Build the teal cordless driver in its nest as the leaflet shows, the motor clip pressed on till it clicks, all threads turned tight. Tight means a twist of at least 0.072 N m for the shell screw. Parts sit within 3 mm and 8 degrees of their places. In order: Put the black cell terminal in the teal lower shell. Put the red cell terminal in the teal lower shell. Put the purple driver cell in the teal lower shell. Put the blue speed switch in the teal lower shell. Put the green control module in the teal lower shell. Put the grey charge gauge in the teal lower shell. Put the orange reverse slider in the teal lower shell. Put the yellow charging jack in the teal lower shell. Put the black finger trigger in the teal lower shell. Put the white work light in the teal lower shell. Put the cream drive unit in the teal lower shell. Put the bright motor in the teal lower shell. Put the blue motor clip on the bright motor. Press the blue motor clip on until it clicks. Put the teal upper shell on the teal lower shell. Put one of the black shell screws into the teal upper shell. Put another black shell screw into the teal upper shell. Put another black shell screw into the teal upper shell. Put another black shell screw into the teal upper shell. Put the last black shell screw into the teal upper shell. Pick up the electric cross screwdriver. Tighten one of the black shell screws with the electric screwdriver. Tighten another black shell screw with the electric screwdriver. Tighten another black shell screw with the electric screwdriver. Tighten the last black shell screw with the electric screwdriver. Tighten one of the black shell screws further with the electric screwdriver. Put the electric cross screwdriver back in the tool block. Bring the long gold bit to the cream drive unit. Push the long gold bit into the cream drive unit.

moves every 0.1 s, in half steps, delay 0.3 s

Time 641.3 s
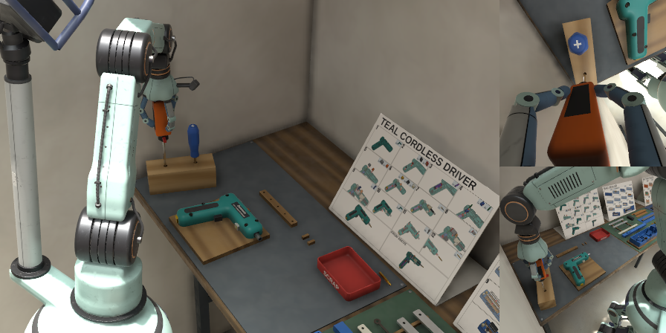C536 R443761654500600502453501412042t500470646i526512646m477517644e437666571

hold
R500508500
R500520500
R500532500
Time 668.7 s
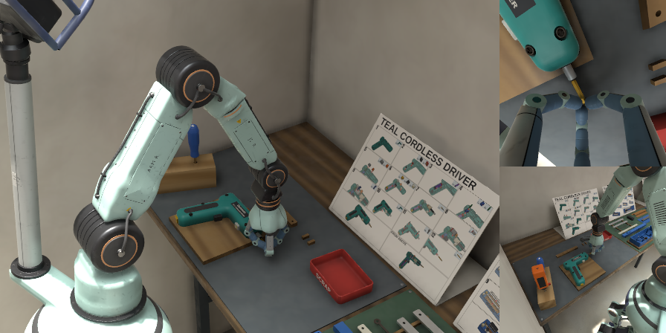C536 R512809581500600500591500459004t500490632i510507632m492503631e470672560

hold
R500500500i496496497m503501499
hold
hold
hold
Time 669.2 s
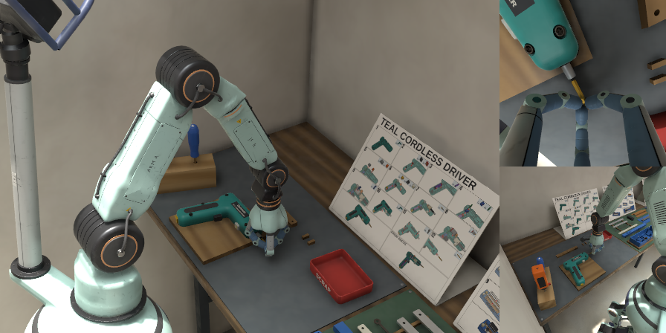C536 R512808580500600500591500459004t500490632i510507632m492503631e470672560

R499500503
hold
R497500503
R498500505
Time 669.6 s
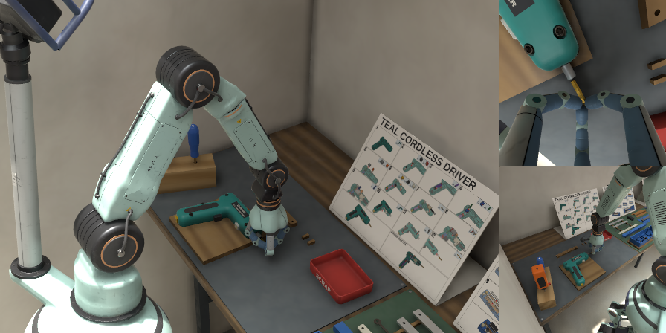C536 R512809581500600500591500459004t500490632i510507632m492503631e470672560

R498500505500502500500
hold
hold
hold
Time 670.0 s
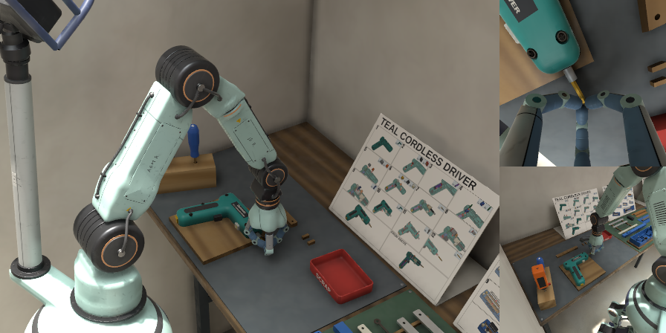C536 R511809582500600500591500459004t500490632i510507632m492503631e469672560

hold
hold
hold
hold
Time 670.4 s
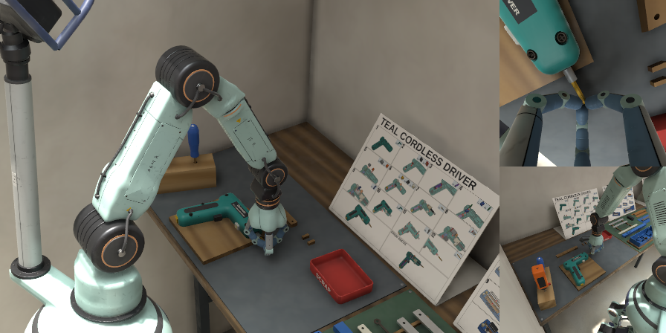C536 R511809582500600500591500458004t500490632i510507632m492503631e469672560

hold
Ri497495497m503501498
R500500500
R503500497
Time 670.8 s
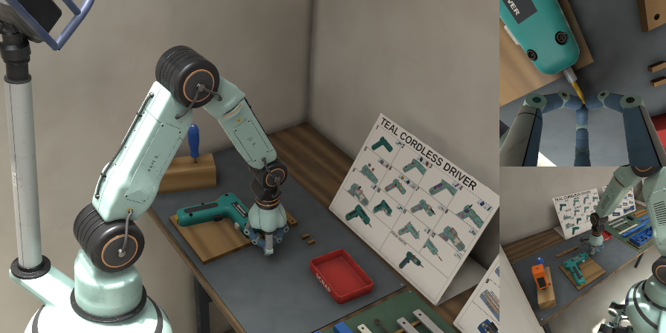C536 R511809582500600500591500458004t500490632i510507632m492503631e469672560

R505500496
R504500494
R502496495
R501492497
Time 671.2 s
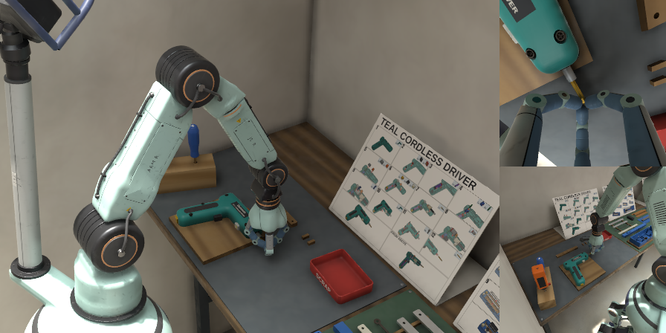C536 R512809581500600500591500458004t500490632i510506632m492504631e469672560

R500490500
R499488503
R496488506
R494494511
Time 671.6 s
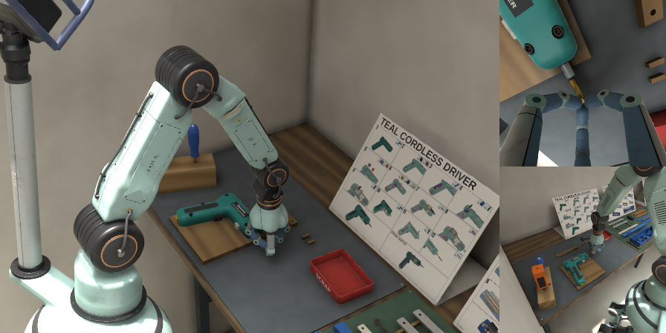C536 R512807580500600500591500458004t500490632i511506632m493504631e469672560

R493500509
R498502505i495497497m502501499
R500502500
hold
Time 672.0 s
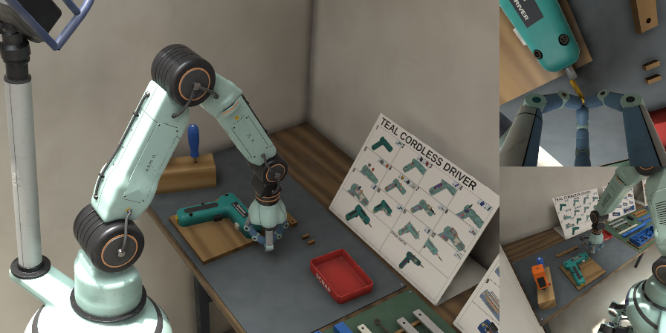C536 R511806582500600500591500459004t500490632i511506632m493504631e468671559

hold
hold
hold
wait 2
R500502500
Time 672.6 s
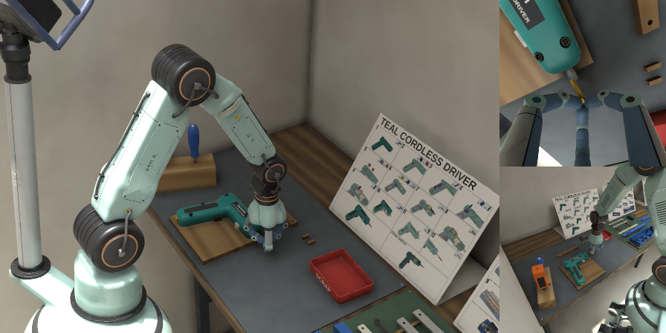C536 R511806582500600500591500458004t500490632i510506632m492504631e468671560

hold
Ri495498497m502500499
hold
hold
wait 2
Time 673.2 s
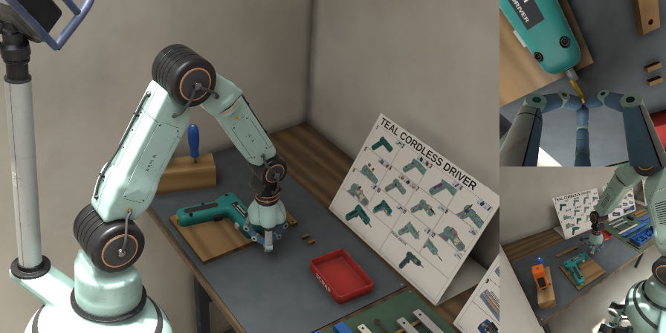C536 R511806582500600500591500458004t500490632i510506632m492504631e468671560

R500502500
hold
hold
hold
hold
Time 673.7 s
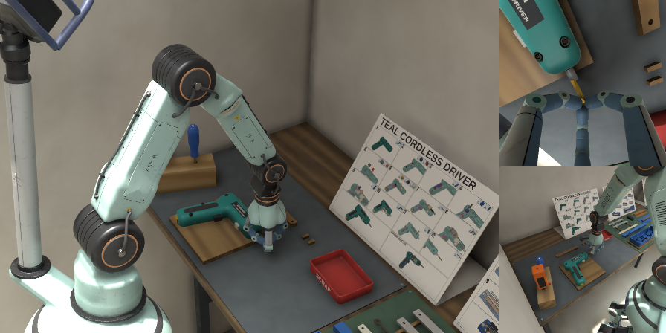C536 R511806582500600500591500458004t500490632i510506632m492504631e468671560

hold
hold
R500502500
hold
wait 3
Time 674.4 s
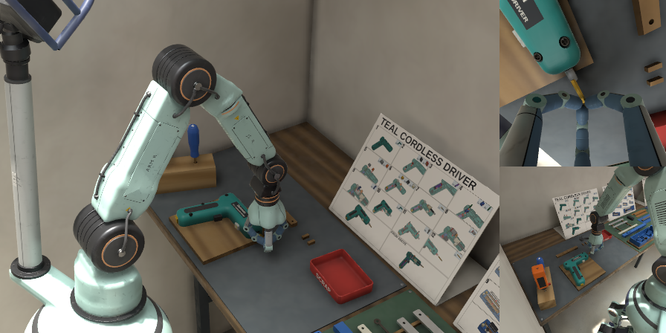C536 R511807582500600500591500458004t500490632i510507632m492504631e468671560

hold
hold
R500502500
hold
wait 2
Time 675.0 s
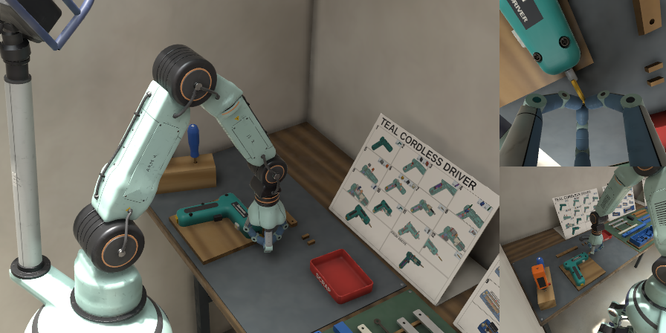C536 R511807582500600500591500458004t500490632i510507632m492504631e468671560

hold
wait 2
R500502500
hold
hold
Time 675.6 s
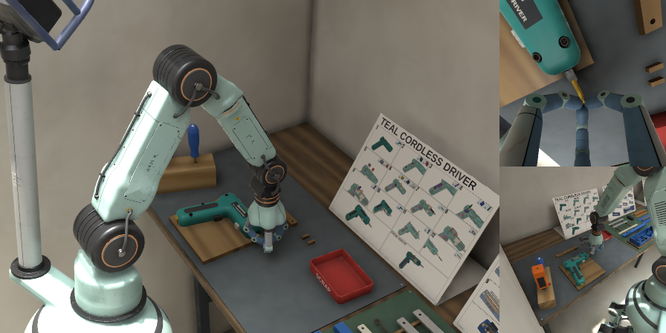C536 R511807582500600500591500458004t500491632i510507632m492504631e468671560

hold
hold
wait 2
R500502500
hold
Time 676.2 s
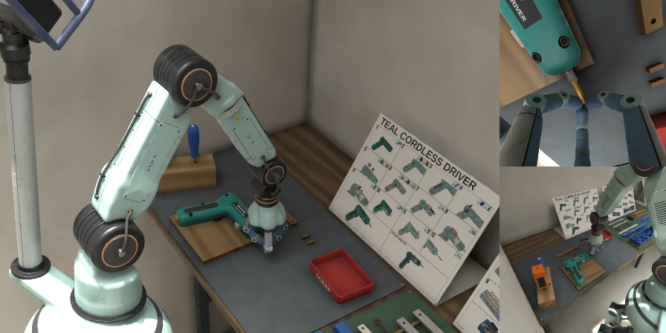C536 R511807582500600500591500458004t500491632i510507632m492504631e468671560

hold
Ri496497498m504501498
hold
hold
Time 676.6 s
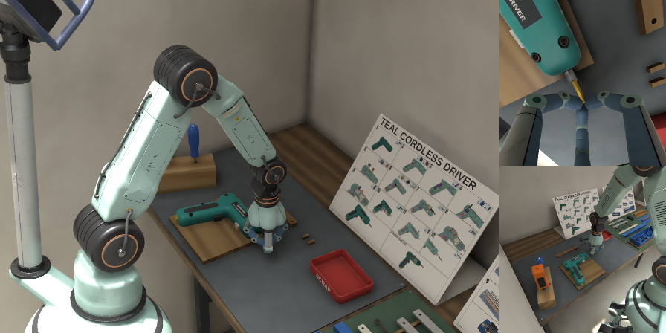C536 R511807582500600500591500458004t500491631i510507632m492504631e469671560

hold
R500502500
hold
hold
hold
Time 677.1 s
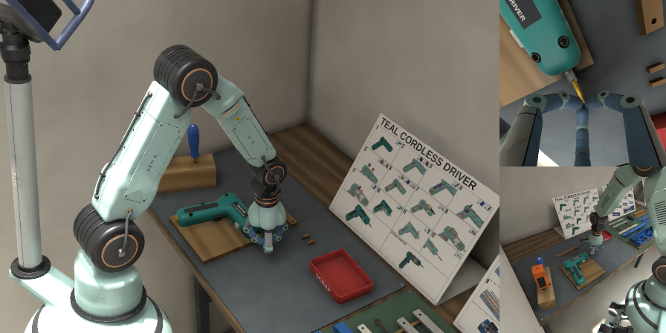C536 R511808582500600500591500458004t500491631i510507632m492504631e469671560

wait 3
R500502500
hold
hold
Rt500501500m504500497
hold
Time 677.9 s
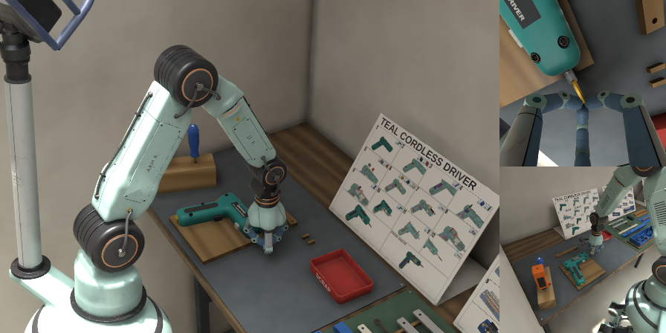C536 R511808582500600500591500458004t500491631i510507632m492504632e469672560

hold
R500498500
R502496499
R503496497
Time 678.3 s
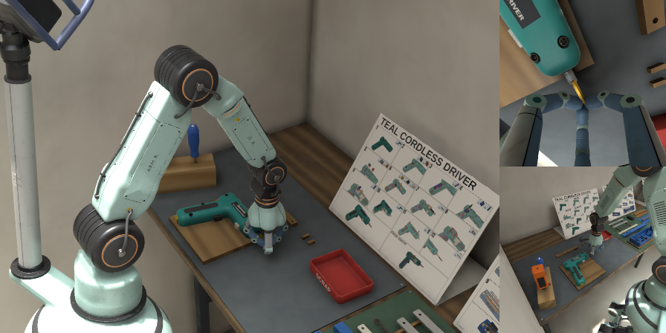C536 R511808582500600500591500458004t500491632i510507632m492504632e469672560

R502498495
R502502493
R502504493
R500508496m505499496
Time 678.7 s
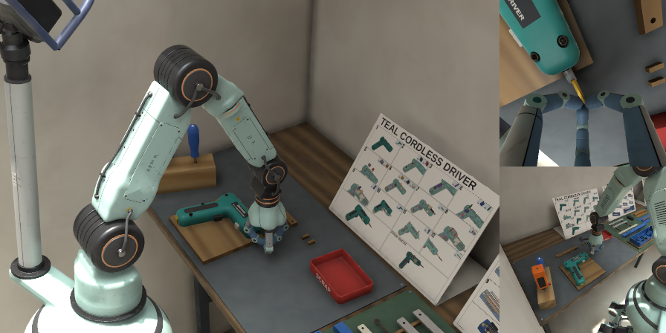C536 R511807582500600500591500458004t500491632i510507632m492504632e469671560

R499512498
R497512499m504499497
R498508501
hold
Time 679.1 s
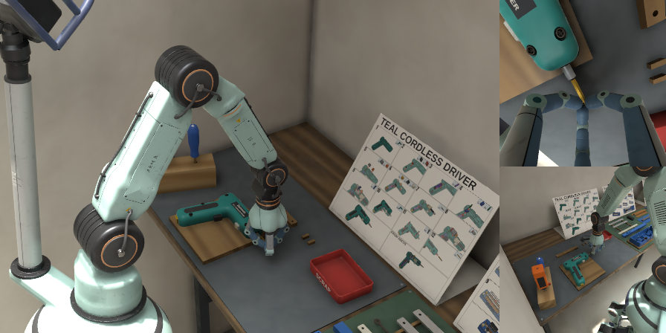C536 R512808581500600500591500458004t500491632i510507632m492504631e469672560

R500502500
hold
hold
hold
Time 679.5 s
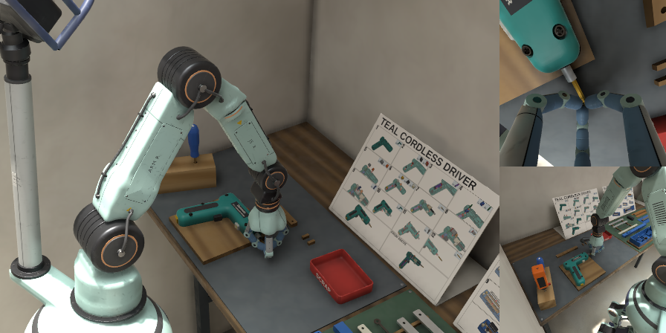C536 R511810581500600500591500459004t500491632i510506632m492504631e470673561

hold
hold
R501500497
R504500494
R506500489
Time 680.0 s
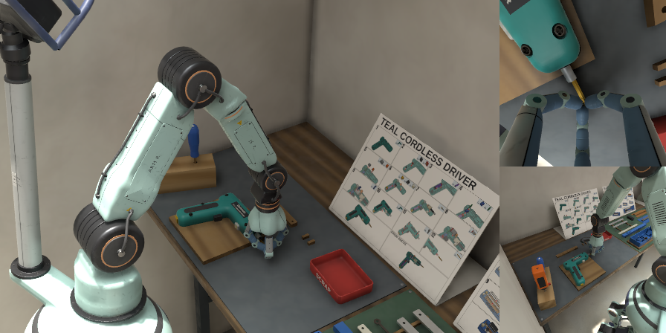C536 R511810580500600500591500458004t500491632i510506632m492504631e470673561

R510500486
R509506484
R510512486
R505512492
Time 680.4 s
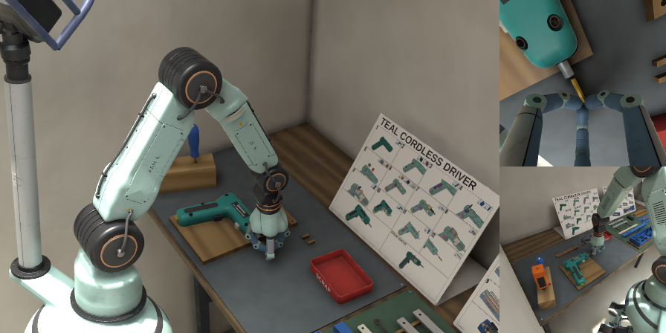C536 R512810579500600500591500458004t500491632i510506632m492504631e471673560

R503510497
hold
Ri495499498
hold
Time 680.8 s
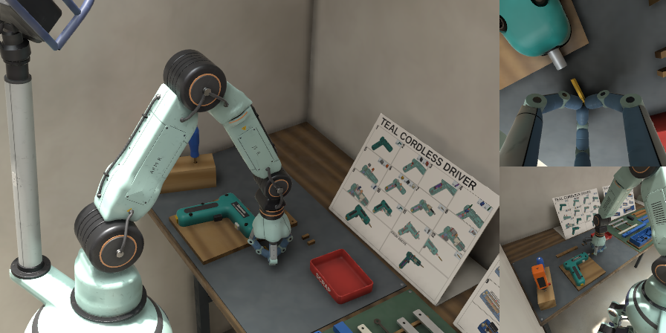C536 R514812576500600500591500459004t500491632i510506632m492504631e473674560

hold
hold
R500502500
R500504500
